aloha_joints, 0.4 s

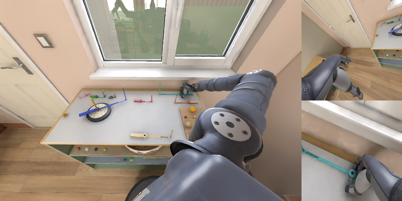R joints 87 97 -128 76 115 -8 14, 382 -701 6, 24 20 -95, 71 -71 3, 18, tips 17 23 107, 17 70 108, 6 44 74, -10 40 66, -22 39 60. L joints 29 89 8 120 89 -90 30, 414 401 372, 0 0 -100, -100 0 0, 96, tips 15 12 123, 21 -106 124, 4 -106 125, -13 -107 122, -28 -104 102. Torso joints 692. Base. Head -45 46. Camera 107 -57 604, 49 -49 -72, -71 -71 0
[0.509, 1.557, 0.131, 2.102, 1.556, -1.573, 0.530, 1.00, 0.015, 0.012, 0.123, 0.021, -0.106, 0.124, 0.004, -0.106, 0.125, -0.013, -0.107, 0.122, -0.028, -0.104, 0.102, 1.512, 1.693, -2.242, 1.326, 2.008, -0.142, 0.236, 0.19, 0.017, 0.023, 0.107, 0.017, 0.070, 0.108, 0.006, 0.044, 0.074, -0.010, 0.040, 0.066, -0.022, 0.039, 0.060, 0.692, 0.000, 0.000, 0.000, -0.785, 0.801]

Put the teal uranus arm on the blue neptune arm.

[0.509, 1.557, 0.131, 2.102, 1.556, -1.572, 0.530, 1.00, 0.015, 0.012, 0.123, 0.021, -0.106, 0.124, 0.004, -0.106, 0.125, -0.013, -0.107, 0.122, -0.028, -0.104, 0.102, 1.512, 1.693, -2.242, 1.326, 2.009, -0.142, 0.235, 0.12, 0.017, 0.027, 0.107, 0.018, 0.062, 0.108, 0.006, 0.044, 0.074, -0.010, 0.040, 0.066, -0.022, 0.039, 0.060, 0.692, 0.000, 0.000, 0.000, -0.785, 0.801]
